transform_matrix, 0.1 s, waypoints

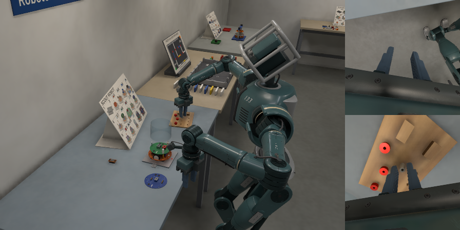R 411 -412 884, 0 -1 -100, -77 -64 1, 19. L 357 379 1022, -1 0 -100, -60 -80 1, 37. Base. Camera 379 1327 1819, 5 -88 -48, -100 -7 4
right matrix: 0.639 -0.769 -0.004 0.411 -0.769 -0.639 -0.007 -0.412 0.003 0.007 -1.000 0.884; gripper: 0.019
left matrix: 0.797 -0.603 -0.007 0.357 -0.603 -0.797 -0.003 0.379 -0.004 0.007 -1.000 1.022; gripper: 0.037
base: 0.000 0.000 0.000

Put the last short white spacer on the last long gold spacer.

right matrix: 0.639 -0.769 -0.003 0.411 -0.769 -0.639 -0.007 -0.412 0.004 0.007 -1.000 0.885
left matrix: 0.798 -0.603 -0.007 0.357 -0.603 -0.798 -0.003 0.379 -0.004 0.007 -1.000 1.022
base: 0.000 0.001 -0.001
